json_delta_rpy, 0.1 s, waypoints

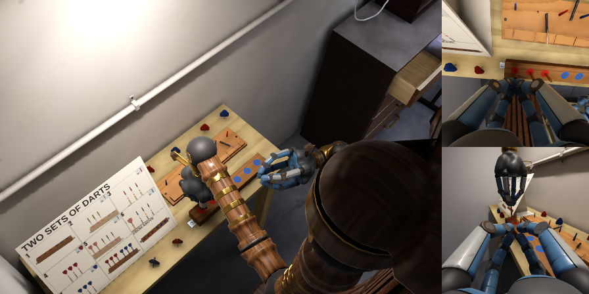R 443 -77 110, 42 91 -2, 64 -31 -71, 15, tips 0 -17 179, 17 0 179, 0 17 179, -17 0 179. L 518 135 130, 0 -1 -100, 77 -63 0, 0, tips 0 9 179, 9 -1 180, -1 -10 180, -9 0 179. Base. Camera 46 575 1431, 37 -40 -84, -70 -71 3

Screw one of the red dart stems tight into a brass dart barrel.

{"right": {"position": {"x": 0.8, "y": -0.8, "z": 0.6}, "rotation": {"roll": -0.1, "pitch": 0.3, "yaw": -0.7}, "index": {"index_x": 0.2, "index_y": 0.0, "index_z": 0.1}, "middle": {"middle_x": 0.0, "middle_y": 0.1, "middle_z": 0.1}, "ring": {"ring_x": -0.3, "ring_y": 0.0, "ring_z": 0.1}}, "left": {"position": {"x": 1.7, "y": 1.3, "z": 4.6}, "rotation": {"roll": 0.5, "pitch": -0.1, "yaw": 0.0}, "thumb": {"thumb_x": 0.0, "thumb_y": -10.9, "thumb_z": -6.1}, "index": {"index_x": -15.9, "index_y": 0.1, "index_z": -9.9}, "middle": {"middle_x": -0.9, "middle_y": 16.9, "middle_z": -9.9}, "ring": {"ring_x": 15.8, "ring_y": 0.0, "ring_z": -9.8}}, "base": {"forward": 0.3, "left": -0.2, "turn_left": 0.0}}
